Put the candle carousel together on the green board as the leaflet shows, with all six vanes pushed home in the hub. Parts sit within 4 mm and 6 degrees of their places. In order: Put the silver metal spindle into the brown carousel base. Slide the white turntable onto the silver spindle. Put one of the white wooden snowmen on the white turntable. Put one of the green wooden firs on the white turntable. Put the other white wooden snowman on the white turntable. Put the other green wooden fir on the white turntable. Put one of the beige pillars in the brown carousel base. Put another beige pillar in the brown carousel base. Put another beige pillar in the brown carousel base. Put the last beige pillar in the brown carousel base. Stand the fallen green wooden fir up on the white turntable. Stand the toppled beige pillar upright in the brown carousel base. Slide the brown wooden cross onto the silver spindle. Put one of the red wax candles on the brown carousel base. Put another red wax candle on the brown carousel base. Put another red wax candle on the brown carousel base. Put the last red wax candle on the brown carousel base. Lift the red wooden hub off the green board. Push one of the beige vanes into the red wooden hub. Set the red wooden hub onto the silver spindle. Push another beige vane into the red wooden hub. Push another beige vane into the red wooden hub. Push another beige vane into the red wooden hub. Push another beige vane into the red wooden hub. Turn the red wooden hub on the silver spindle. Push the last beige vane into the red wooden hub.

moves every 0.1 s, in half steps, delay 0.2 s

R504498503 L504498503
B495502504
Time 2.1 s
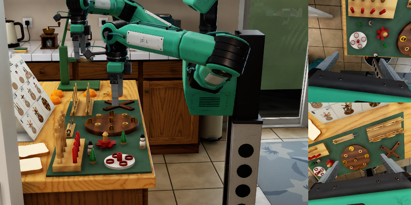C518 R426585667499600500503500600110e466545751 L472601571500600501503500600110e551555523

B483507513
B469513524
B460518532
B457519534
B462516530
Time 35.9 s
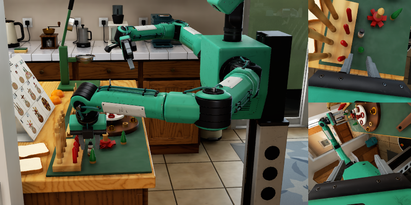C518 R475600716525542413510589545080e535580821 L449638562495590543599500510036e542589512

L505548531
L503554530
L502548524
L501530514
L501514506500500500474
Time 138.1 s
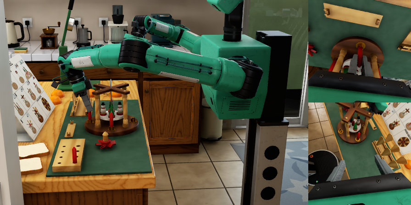C518 R472602717472576441404475513080e537587823 L436637651533594504490499599012e486568588

L504504498
hold
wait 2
L502498498500500500513
hold
hold
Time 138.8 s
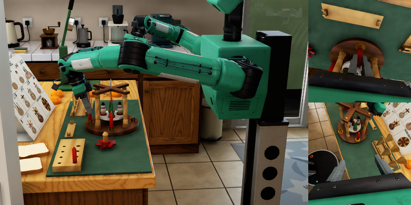C518 R472602717472576441404475513080e538587823 L436639651533594504490499599012e486569588

hold
hold
L494470497
L484430496500500500504e504474518
L486426477499500506500
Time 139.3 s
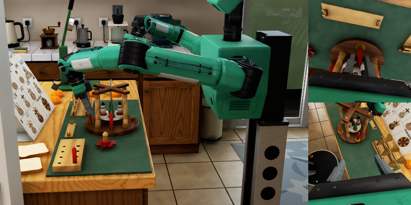C518 R472602717472576441404475513080e538587823 L436639651533594504490500599025e486569588

L497454449499500514500
L506484414498500522500
L511500389497500530500e545464392
R502498496 L514508377499500532500e556466385
L516508377499500532500e563474388
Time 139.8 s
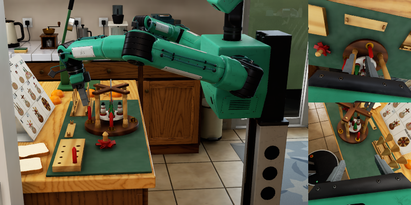C518 R472602717472576441404475513080e538587823 L434627638521598502490500599029e490560579

L516508377497500534500e567484392
L514506377497500534500e572492397
L514506379497500532500e576500403
L514508377497500532500e580512405
L514508379497500534500e584538402
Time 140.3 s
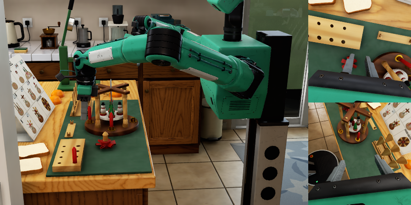C518 R472602717472576441404475513080e538587823 L438630604489599500490499599029e509553547

L516506377497500534500e592552403
L516506377497500532500
L515504383497500532500e596568423
L516504399495500528500
L514502423498498522500
